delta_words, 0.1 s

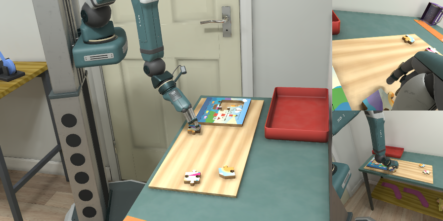R 28 658 1310, 36 93 8, 26 -1 -97, 46, tips 15 5 124, 15 88 126, 6 43 74. Camera 699, -4 42 91, 99 10 0

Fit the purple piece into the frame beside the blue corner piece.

R left 1 down 11 near 1 close 7t500504500i500497500m500500499
